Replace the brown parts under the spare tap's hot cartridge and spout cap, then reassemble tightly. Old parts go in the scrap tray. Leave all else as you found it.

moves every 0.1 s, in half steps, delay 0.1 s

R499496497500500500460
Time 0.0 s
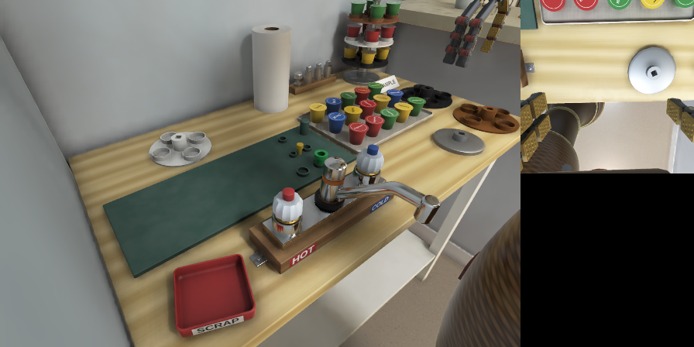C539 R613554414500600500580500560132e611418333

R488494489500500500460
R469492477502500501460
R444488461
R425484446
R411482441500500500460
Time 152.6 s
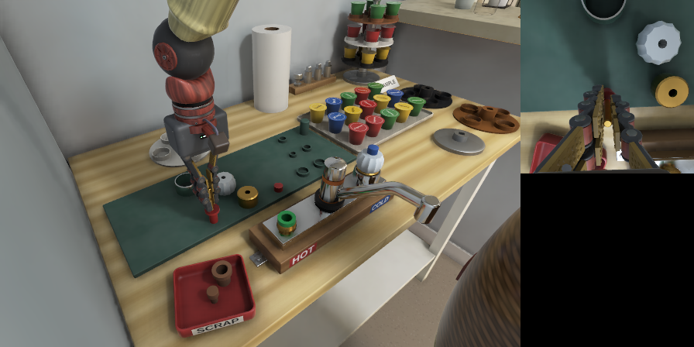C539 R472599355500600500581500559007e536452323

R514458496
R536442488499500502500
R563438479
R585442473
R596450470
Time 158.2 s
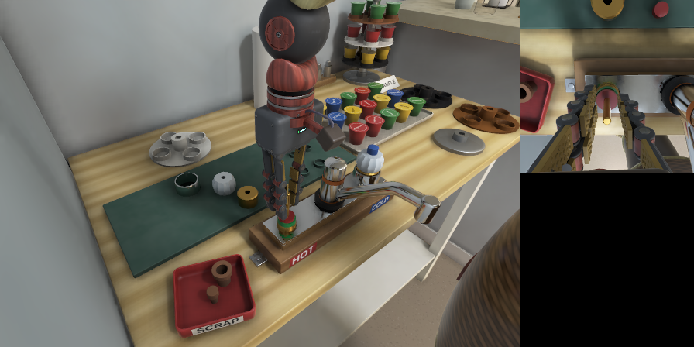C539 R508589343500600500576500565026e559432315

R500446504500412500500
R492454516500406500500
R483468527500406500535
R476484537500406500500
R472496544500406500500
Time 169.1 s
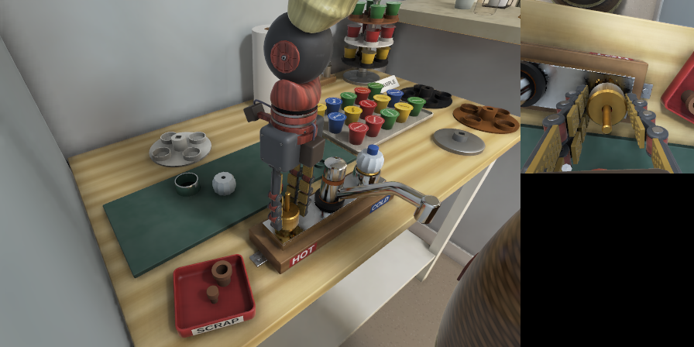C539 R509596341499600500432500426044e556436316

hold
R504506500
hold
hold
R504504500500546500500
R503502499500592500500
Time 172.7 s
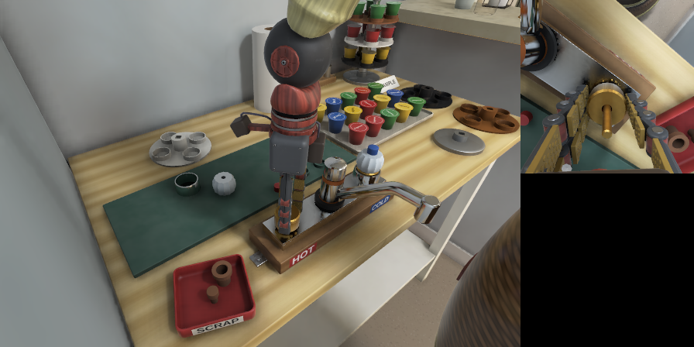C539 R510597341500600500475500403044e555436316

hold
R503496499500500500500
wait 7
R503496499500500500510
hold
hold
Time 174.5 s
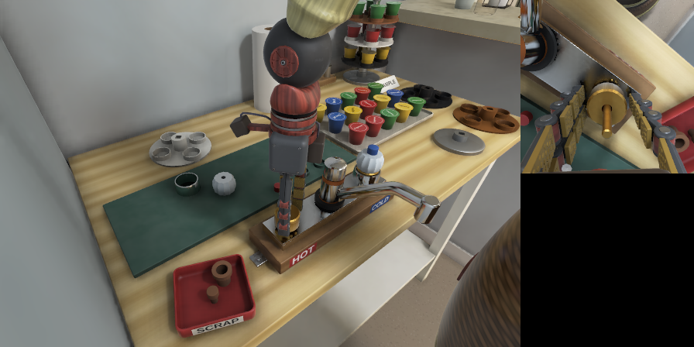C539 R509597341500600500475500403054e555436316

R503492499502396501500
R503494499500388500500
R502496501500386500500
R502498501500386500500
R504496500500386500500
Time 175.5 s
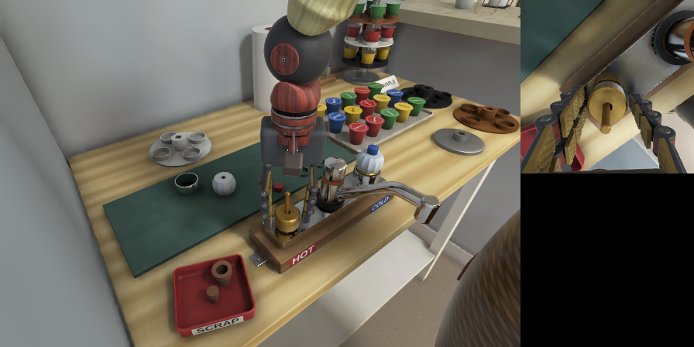C539 R509596341500600500600500506054e556436316

R503496499502386501500
R504496500503386499500
R504496502501386498500
R502496501500386500500
R502496501500386500500
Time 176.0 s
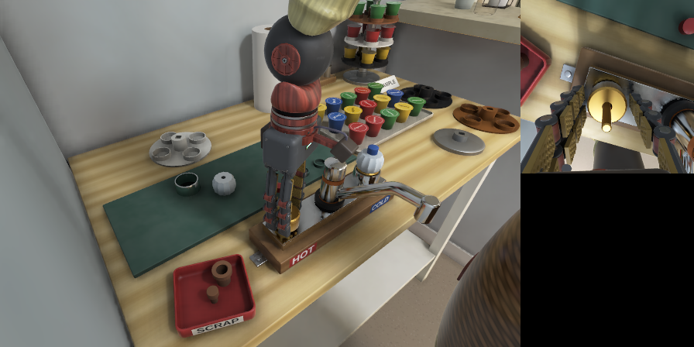C539 R509596341500600500546500589054e556436316

R503498499500386500500
R503498499500386500500
R503496499502386501500
R503496499502386501500
R503496499500386500500
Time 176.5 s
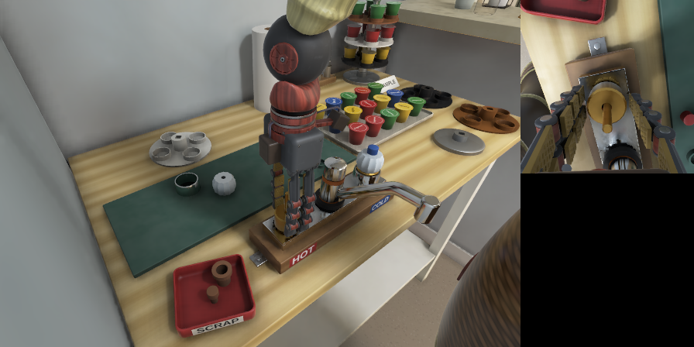C539 R509596341500600500438500579054e556436316

R503496499500386500500
R503496499502386501500
R504498500502386501500
R504496500500386500500
R503496499501386498500
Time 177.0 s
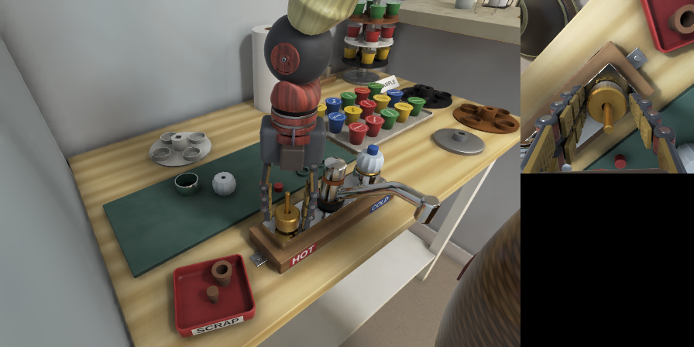C539 R509596341499600500400499497054e556436316

R503496499502386501500
R503498499500414500500
R503496499500460500500
R503496499500490500500
R503496499500500500485
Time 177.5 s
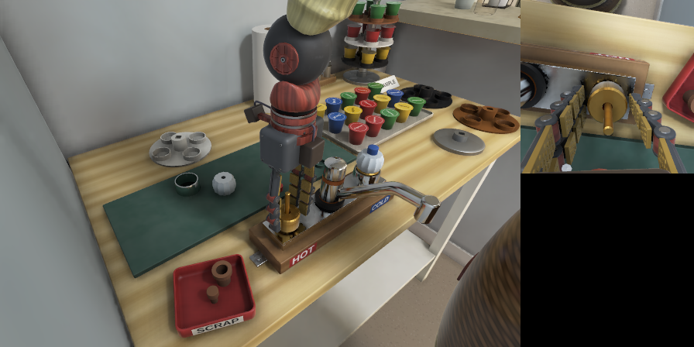C539 R509596341500600500432500426054e556436316

hold
hold
hold
hold
hold
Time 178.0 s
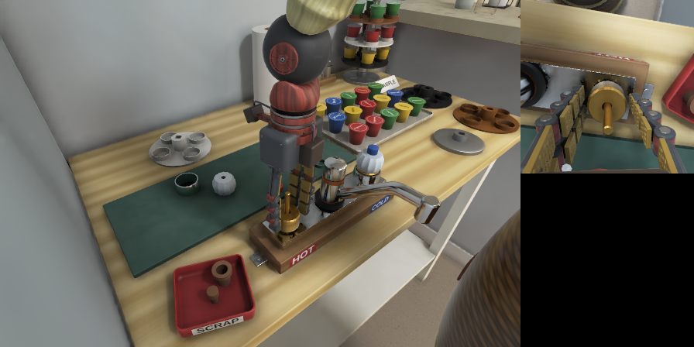C539 R509596341500600500432500427053e556436316

hold
hold
hold
hold
hold
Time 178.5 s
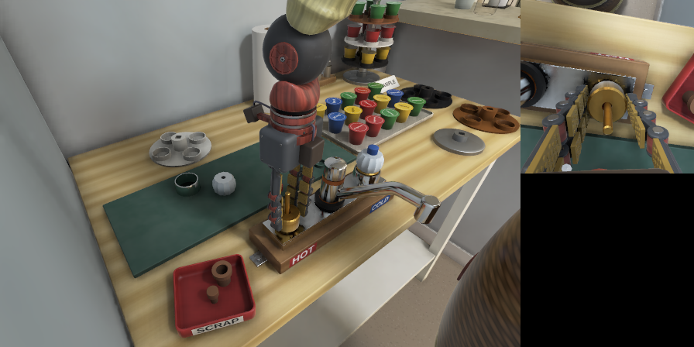C539 R509596341500600500432500427045e556436316

R503498499500528500500
R503498499499572502500
R503498499499604502500
R503498499500614500500
R503498499500614500500
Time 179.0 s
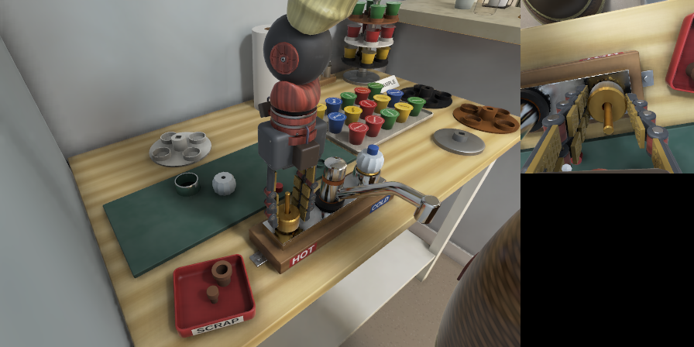C539 R509596341500600500407500462044e556436316

R503498499499614502500
R503498499499614502500
R503498499499614502500
R503498499499614502500
R503498499499614502500
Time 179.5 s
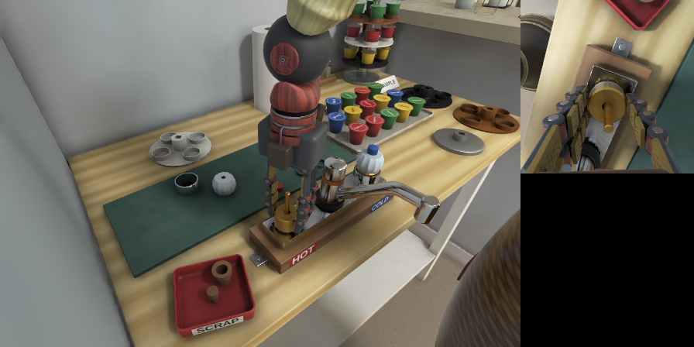C539 R509596341500600500427500568044e556436316

R503498499499614502500
R503498499499616502500
R503498499499616502500
R503498499500614500500
R503498499499614502500
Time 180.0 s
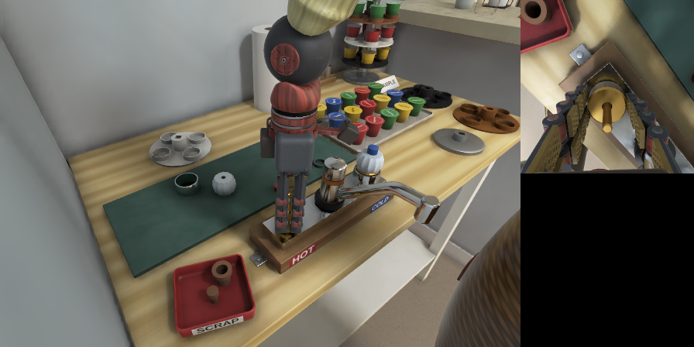C539 R509596341500600500522500598044e555436316

R503498499499614502500
R503498499499614502500
R502498501499614502500
R502498501499614502500
R502498501499614502500
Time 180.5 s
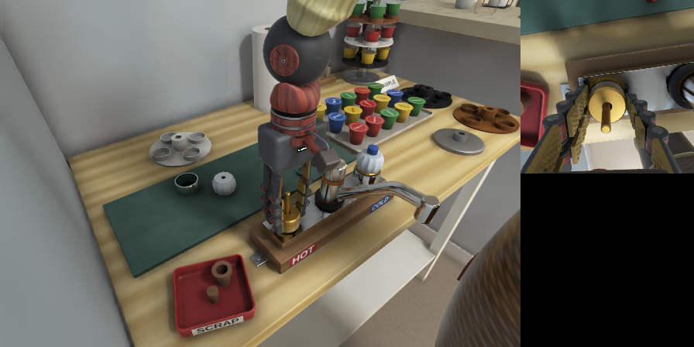C539 R509596341500600500591500541044e555436316

R502498501499614502500
R502498501501614503500
R502498501501614503500
R502498501501616503500
R502498501502616501500
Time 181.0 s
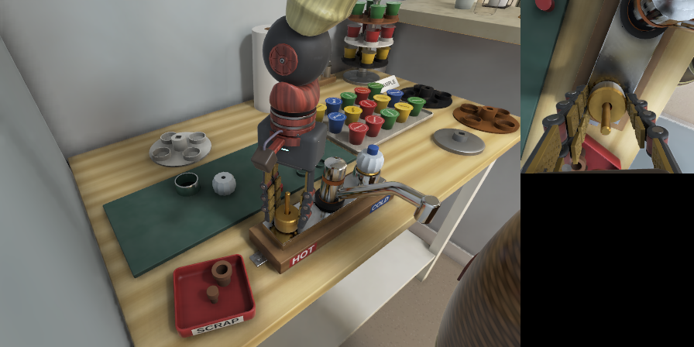C539 R509597341500600500582500443044e555436316

R502498501502614501500
R502498501502614501500
R502498501502614501500
R503498499502584501500
R503498499502540501500
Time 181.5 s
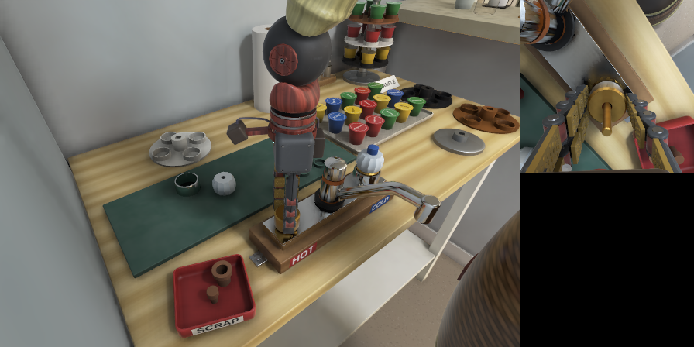C539 R509597341500600500492500400044e555436316

hold
hold
R503498499502500501510
hold
hold
hold
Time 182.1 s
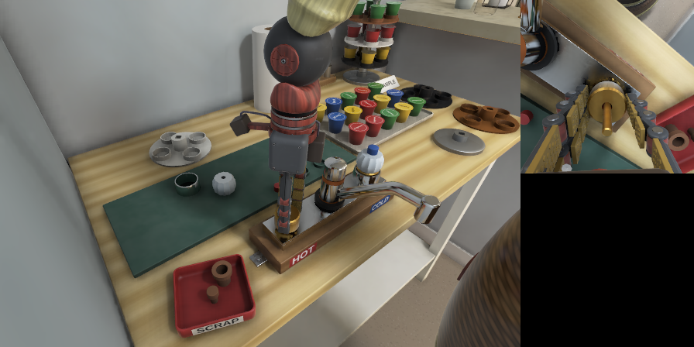C539 R509597341500600500475500403045e555436316

R504496500500500500500
R504496500
hold
R503496499500472500500
R503496499500428500500
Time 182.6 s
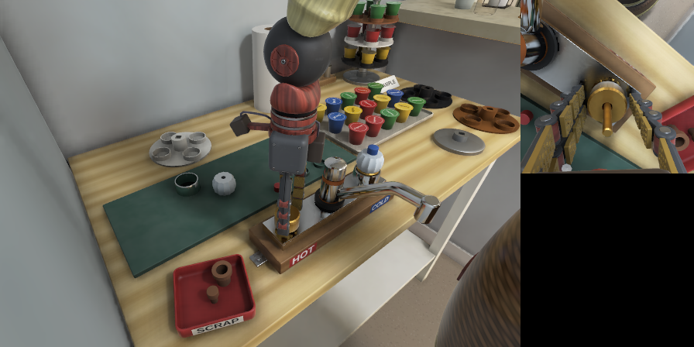C539 R509597341500600500475500403055e555436316

R503496499500398500500
R503498499502388501500
R503498499502388501500
R504496500500388500500
R504496502500388500500
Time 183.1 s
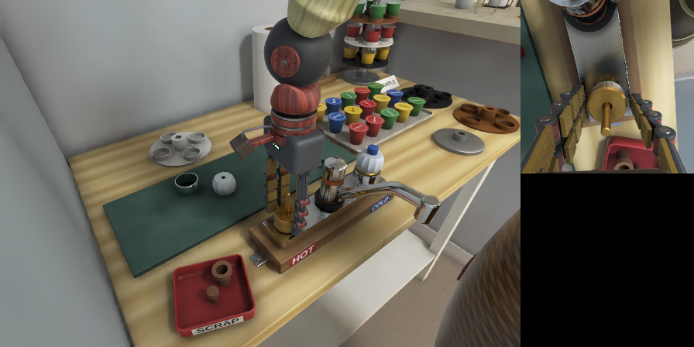C539 R509597341500600500555501417055e555436316

R502496501500388500500
R503498499501388498500
R503496499501388498500
R503496499500388500500
R503496499500388500500
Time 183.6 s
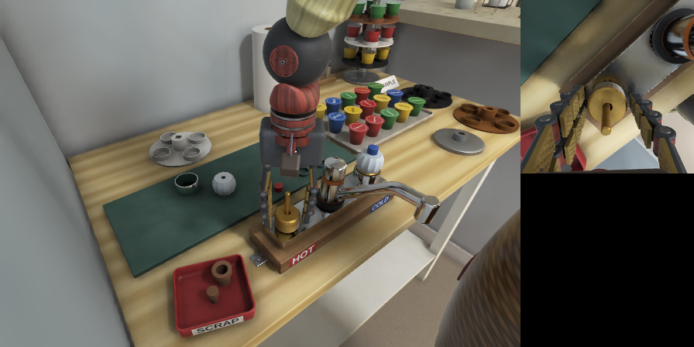C539 R509597341500600500600500503055e555436316

R504498500500388500500
R504498500500388500500
R503496499500388500500
R503496499502388501500
R503496499502388501500
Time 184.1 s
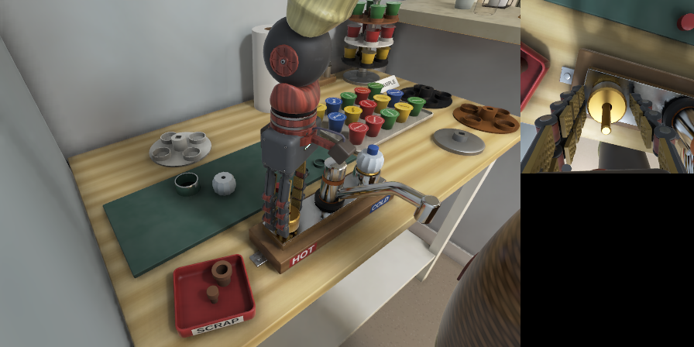C539 R509597341500600500550500587055e555436316

R503496499500388500500
R503496499500388500500
R502498501500388500500
R504498500500388500500
R503496499502388501500
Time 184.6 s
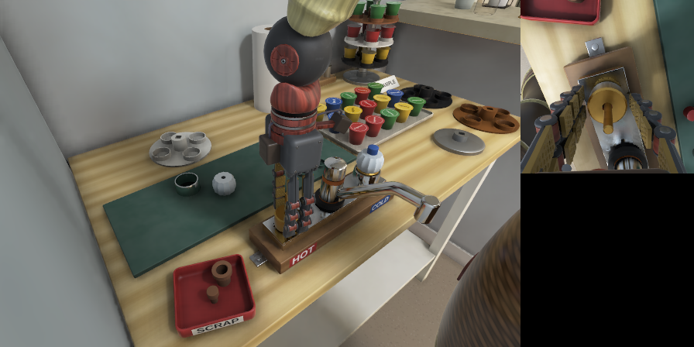C539 R509597341500600500453500588055e555436316

R503496499502388501500
R503496499502388501500
R503496499500388500500
R503496499501388498500
R503498499501388498500
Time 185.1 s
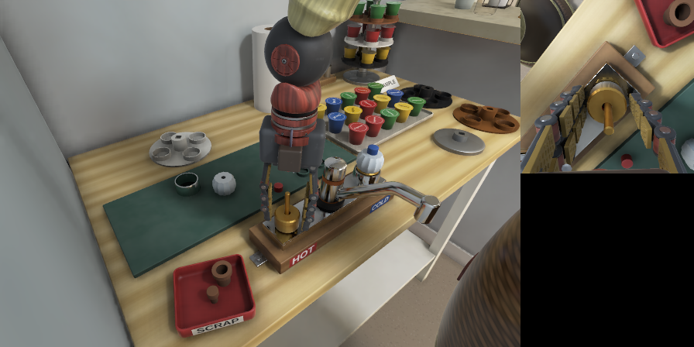C539 R509597341500600500400500506055e556436316

R503498499500390500500
R504496500499418502500
R504496500502460501500
hold
R503496499500500500483
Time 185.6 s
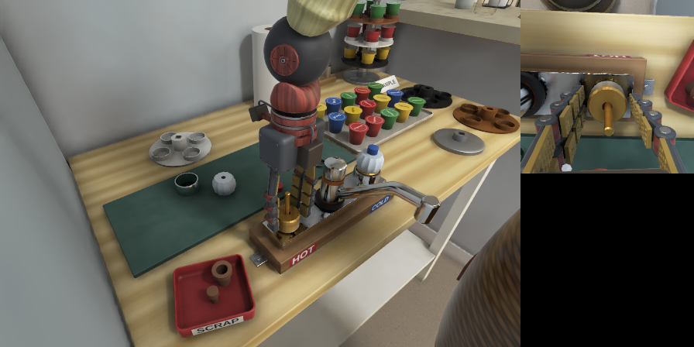C539 R509597341500600500425500434055e556436316

hold
hold
R503498499
hold
hold
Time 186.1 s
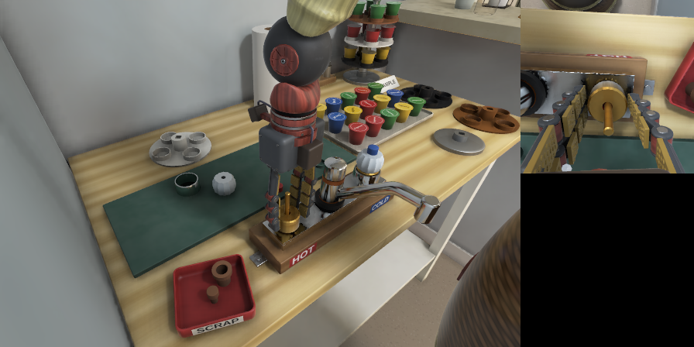C539 R509597341500600500425500434045e555436316

hold
hold
hold
R504498500500528500504
R504498500500572500500
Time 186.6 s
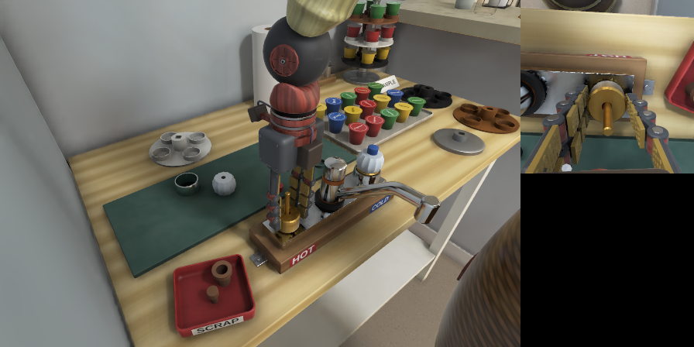C539 R509597341500600500425500434044e555436316

R504498500499602502500
R503498499499610502500
R503498499499612502500
R503498499499612502500
R503498499499612502500
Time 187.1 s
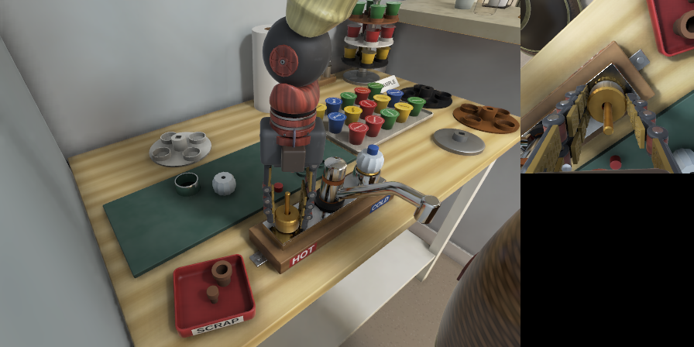C539 R509597341500600500401500512044e555436316

R503498499499612502500
R503498499499612502500
R503498499499612502500
R503498499499614502500
R503498499499614502500
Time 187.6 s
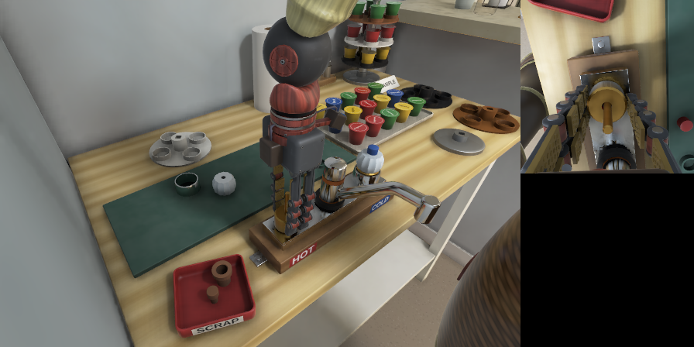C539 R509597341500600500457500590044e555436316

R501498498499612502500
R501498498499612502500
R501498498499612502500
R500498500499612502500
R502498501499612502500
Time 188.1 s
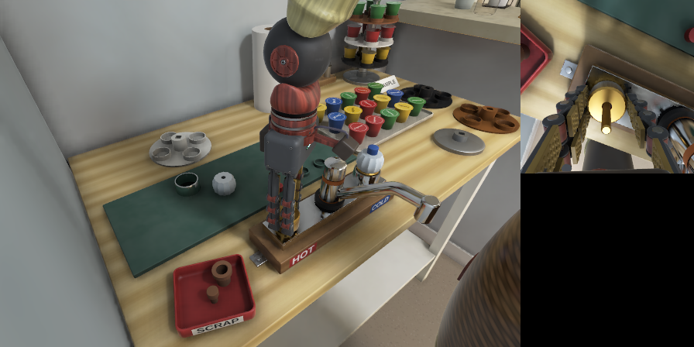C539 R509597341500600500555500584044e555436316

R502498501499612502500
R502498501499612502500
R502498501501612503500
R502498501501612503500
R502498501501614503500
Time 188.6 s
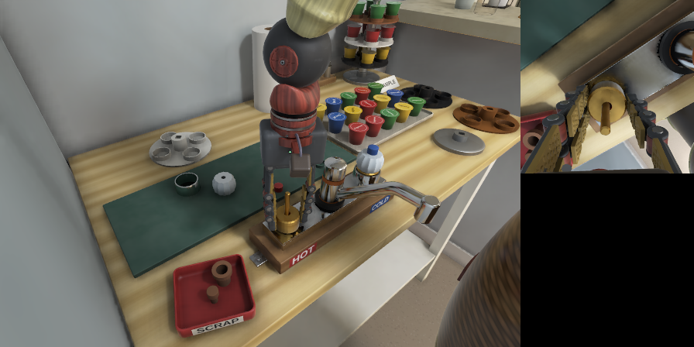C539 R509597341500600500600500498044e555436316

R502498501499614502500
R502498501499614502500
R504498502500614500500
R504498502502616501500
R502498501502606501500
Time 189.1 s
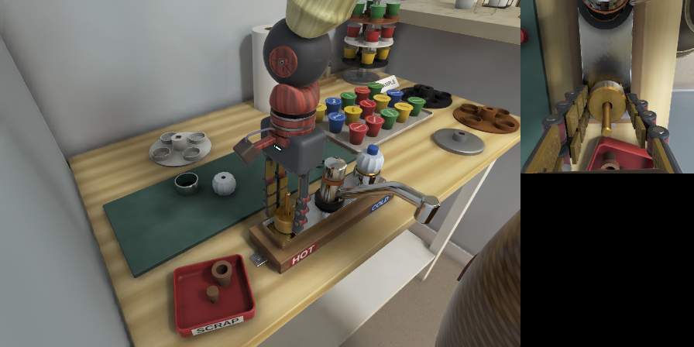C539 R509597341500600500552500415045e555436317

R504498500500588500500
R504496500500566500500
R502496501502546501500
R502498501502532501500
R504498500500522500500
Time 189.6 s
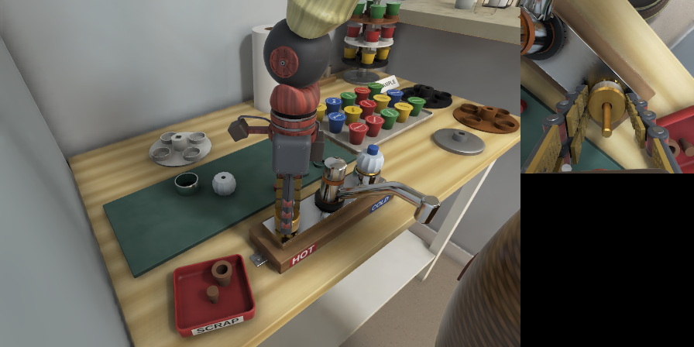C539 R509597341500600500486500401045e555436316

R506498501500514500500
hold
R507498499
hold
R503496499500500500500
hold
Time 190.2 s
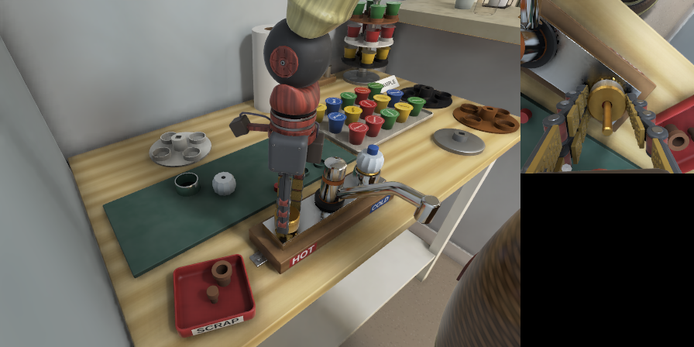C539 R509597341499600500476500403044e555436317

hold
hold
hold
R504496500500500500515
hold
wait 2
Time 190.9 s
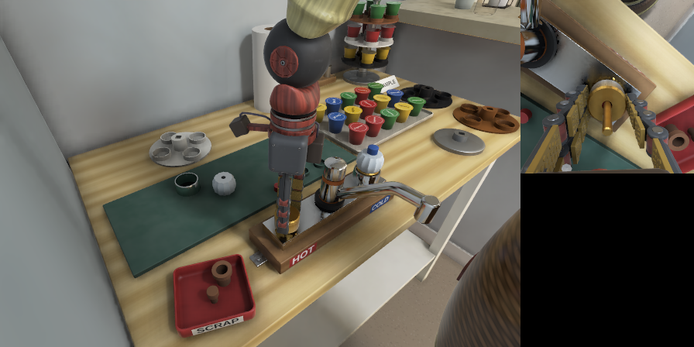C539 R509597341499600500476500403046e555436317

hold
hold
R503486499500494500500
R504462497501478498500
R502434501501456498512
